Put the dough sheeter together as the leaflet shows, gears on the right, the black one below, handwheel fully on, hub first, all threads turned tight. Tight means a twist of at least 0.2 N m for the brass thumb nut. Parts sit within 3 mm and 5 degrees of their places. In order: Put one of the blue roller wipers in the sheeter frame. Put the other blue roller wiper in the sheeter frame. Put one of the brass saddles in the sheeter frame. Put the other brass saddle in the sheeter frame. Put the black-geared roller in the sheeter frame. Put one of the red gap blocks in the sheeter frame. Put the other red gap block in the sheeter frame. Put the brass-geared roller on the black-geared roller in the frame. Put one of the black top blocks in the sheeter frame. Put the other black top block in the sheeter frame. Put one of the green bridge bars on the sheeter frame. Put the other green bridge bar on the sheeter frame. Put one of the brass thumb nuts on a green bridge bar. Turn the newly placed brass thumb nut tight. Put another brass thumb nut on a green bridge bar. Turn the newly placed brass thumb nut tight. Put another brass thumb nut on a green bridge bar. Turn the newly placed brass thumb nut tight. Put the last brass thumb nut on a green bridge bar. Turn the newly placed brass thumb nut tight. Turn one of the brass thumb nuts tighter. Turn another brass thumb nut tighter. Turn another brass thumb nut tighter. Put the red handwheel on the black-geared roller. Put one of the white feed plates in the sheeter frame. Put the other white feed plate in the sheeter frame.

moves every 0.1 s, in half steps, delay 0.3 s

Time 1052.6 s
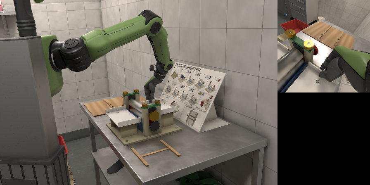C516 R509606577489594467445522580000t515537624i520551626m503549623r488547622e512504528

R497498497
hold
hold
R499498496502500500500t500516494i500490496m501496498r500499500
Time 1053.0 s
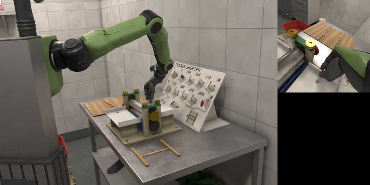C516 R508606577490595469442520579000t514537624i520551626m503549623r488547622e512504527

Rt500501500i500499500m500499500r500499500
Rt500499500i500501500m500502500r500502500
Rt500498500i499503500m500503500r500503500
Rt500497499i500507501m500504499r500504500
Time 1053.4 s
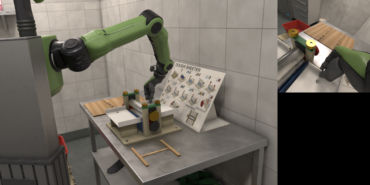C516 R508606577490595470442519579000t515536624i521552626m503549624r487547622e512504527

Rt500494499i500512499m499509500r501507499
Rt500493499i500514499m500510501r500511500
Rt500497500i501511499m501508502r500509499
Rt500501500i501503499r500508500
